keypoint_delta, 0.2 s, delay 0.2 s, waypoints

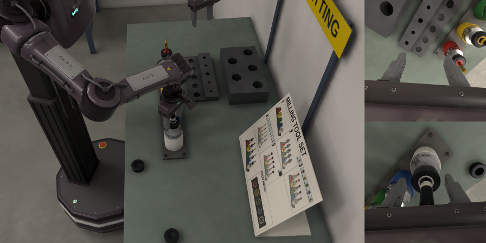R -42 1011 833, -1 100 0, -58 -1 -82, 66. L 73 858 1236, 0 100 0, -82 0 -57, 65. Base. Camera 1174, -1 78 63, 100 1 0

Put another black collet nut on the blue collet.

R519480490485500509519500491 L501500499499499501499499501 B500500500
